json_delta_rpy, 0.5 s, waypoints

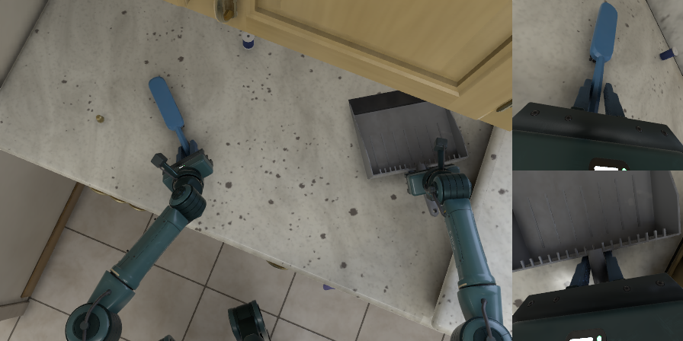R 355 -695 26, 28 -17 -94, -20 -97 12, 27. L 633 -187 36, 72 -18 -68, 4 -95 30, 24. Camera 323 -230 1149, 17 -8 -98, -39 -92 1

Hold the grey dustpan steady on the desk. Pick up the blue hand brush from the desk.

{"right": {"position": {"x": 0.1, "y": 0.2, "z": 0.0}, "grip": 0.00}, "left": {"position": {"x": -0.2, "y": 0.1, "z": 0.2}, "grip": 0.00}}
